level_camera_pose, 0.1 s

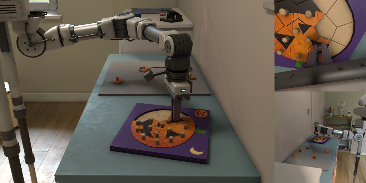R 115 417 807, 0 100 0, -19 1 98, 10. Base. Camera 1229, 0 38 92, 100 1 0
R529604452500600500481501598010 B500500500

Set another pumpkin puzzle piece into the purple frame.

R529604452500600499481501598022
